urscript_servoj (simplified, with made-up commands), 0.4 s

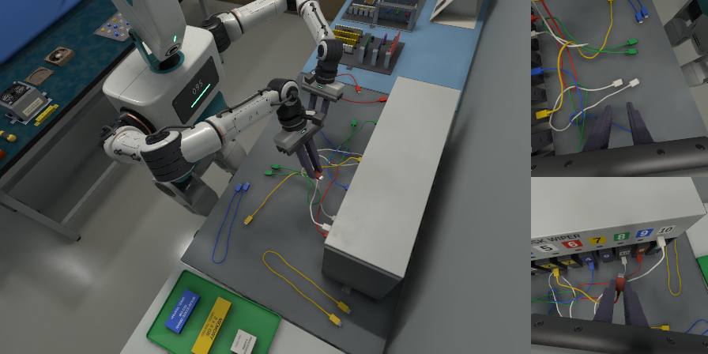R joints 119 12 -108 89 95 -81 94, 533 -44 210, 37 -13 -92, -33 -94 0, 16. L joints 100 58 -101 107 110 -73 -53, 432 194 108, -5 -34 -94, -99 14 0, 30. Torso joints 321. Base. Camera 712 -481 968, -33 41 -85, 88 46 -13
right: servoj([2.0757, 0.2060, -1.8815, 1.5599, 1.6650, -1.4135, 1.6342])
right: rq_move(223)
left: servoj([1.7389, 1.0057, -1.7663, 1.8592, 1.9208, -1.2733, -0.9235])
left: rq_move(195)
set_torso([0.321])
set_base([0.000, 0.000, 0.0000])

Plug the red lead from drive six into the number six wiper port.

right: servoj([1.9932, 0.0736, -1.8544, 1.3629, 1.6317, -1.3144, 1.3327])
right: rq_move(255)
left: servoj([1.7101, 0.9298, -1.7441, 1.7601, 1.9644, -1.3649, -1.2210])
set_base([0.000, 0.000, -0.0003])
